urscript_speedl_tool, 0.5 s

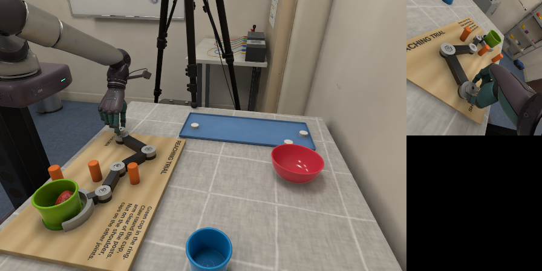R -282 430 746, -1 100 0, -8 0 -100, 19, tips 15 23 125, 16 71 125, 6 45 70, -10 41 63, -21 40 56. Base. Camera 498, 1 52 85, 100 -1 0

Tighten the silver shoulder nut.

speedl(in_tool([0.000, 0.000, 0.000, 0.00, 0.00, 0.00]), a=5)
rq_move(255)
set_thumb([-0.022, 0.030, 0.002])
set_index([0.022, -0.029, -0.001])
set_middle([0.000, 0.000, 0.000])
set_ring([0.000, 0.000, 0.000])
set_little([0.000, 0.000, 0.000])
set_base([0.000, 0.000, 0.000])
